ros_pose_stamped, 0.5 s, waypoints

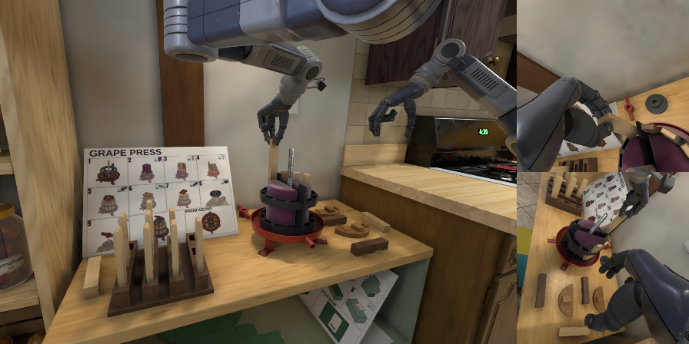R 388 -210 343, 0 0 -100, 50 87 0, 69, tips 15 4 124, 24 89 126, 6 88 125, -10 40 66, -21 39 59. L 561 80 301, 4 0 -100, -97 -24 -4, 7, tips 15 -36 124, 23 -58 125, 6 -57 125, -11 -43 56, -22 -42 51. Base. Camera -131 421 383, 90 -38 -23, -38 -92 4
right_pose: {position: {x: 0.3877, y: -0.2102, z: 0.3427}, orientation: {x: 0.256, y: 0.967, z: -0.001, w: 0.001}}
right_gripper: {position: 0.0693}
right_thumb: {thumb_x: 0.0147, thumb_y: 0.0044, thumb_z: 0.1242}
right_index: {index_x: 0.0239, index_y: 0.0889, index_z: 0.1256}
right_middle: {middle_x: 0.0062, middle_y: 0.0884, middle_z: 0.1252}
right_ring: {ring_x: -0.0098, ring_y: 0.0399, ring_z: 0.0660}
right_little: {little_x: -0.0210, little_y: 0.0395, little_z: 0.0595}
left_pose: {position: {x: 0.5606, y: 0.0802, z: 0.3009}, orientation: {x: -0.788, y: 0.615, z: -0.014, w: 0.012}}
left_gripper: {position: 0.0069}
left_thumb: {thumb_x: 0.0152, thumb_y: -0.0357, thumb_z: 0.1236}
left_index: {index_x: 0.0231, index_y: -0.0577, index_z: 0.1253}
left_middle: {middle_x: 0.0061, middle_y: -0.0574, middle_z: 0.1248}
left_ring: {ring_x: -0.0105, ring_y: -0.0431, ring_z: 0.0560}
left_little: {little_x: -0.0221, little_y: -0.0420, little_z: 0.0507}
base: {forward: 0.0000, left: 0.0000, turn_left: 0.000}

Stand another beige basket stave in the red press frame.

right_pose: {position: {x: 0.3874, y: -0.2100, z: 0.3427}, orientation: {x: 0.257, y: 0.967, z: -0.001, w: 0.001}}
right_thumb: {thumb_x: 0.0146, thumb_y: 0.0044, thumb_z: 0.1243}
right_index: {index_x: 0.0239, index_y: 0.0894, index_z: 0.1256}
right_middle: {middle_x: 0.0061, middle_y: 0.0886, middle_z: 0.1252}
right_ring: {ring_x: -0.0099, ring_y: 0.0400, ring_z: 0.0657}
right_little: {little_x: -0.0207, little_y: 0.0395, little_z: 0.0595}
left_pose: {position: {x: 0.5604, y: 0.0798, z: 0.2561}, orientation: {x: -0.791, y: 0.612, z: -0.013, w: 0.012}}
left_gripper: {position: 0.0000}
left_thumb: {thumb_x: 0.0169, thumb_y: -0.0523, thumb_z: 0.1176}
left_index: {index_x: 0.0216, index_y: -0.0488, index_z: 0.1222}
left_middle: {middle_x: 0.0055, middle_y: -0.0504, middle_z: 0.1213}
left_ring: {ring_x: -0.0108, ring_y: -0.0434, ring_z: 0.0560}
left_little: {little_x: -0.0217, little_y: -0.0420, little_z: 0.0507}
base: {forward: 0.0000, left: 0.0002, turn_left: 0.000}
